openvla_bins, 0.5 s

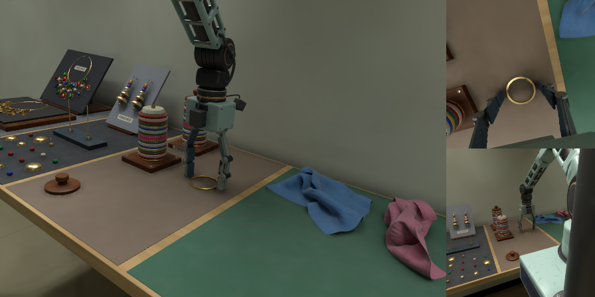R -42 64 805, -9 94 33, 78 27 -56, 89. Base. Camera 355, 9 -94 -34

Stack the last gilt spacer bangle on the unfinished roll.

128 128 128 128 128 128 124 128 128 128
